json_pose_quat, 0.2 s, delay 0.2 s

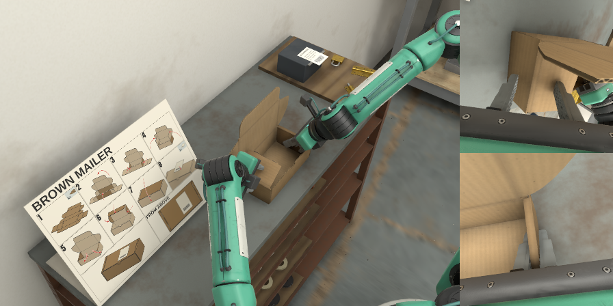R 678 -76 844, 65 4 -76, 8 -100 1, 9. L 645 135 894, 6 -67 -74, 7 -74 67, 53. Base. Camera 157 809 1891, 44 -52 -74, -76 -65 0
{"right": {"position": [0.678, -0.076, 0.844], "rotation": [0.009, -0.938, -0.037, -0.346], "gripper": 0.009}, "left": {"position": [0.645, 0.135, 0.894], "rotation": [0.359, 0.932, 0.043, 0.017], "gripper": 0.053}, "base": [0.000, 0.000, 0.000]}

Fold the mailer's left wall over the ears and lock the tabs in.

{"right": {"position": [0.679, -0.076, 0.838], "rotation": [0.007, -0.935, -0.034, -0.353], "gripper": 0.000}, "left": {"position": [0.647, 0.120, 0.886], "rotation": [0.200, 0.976, 0.052, 0.065], "gripper": 0.047}}
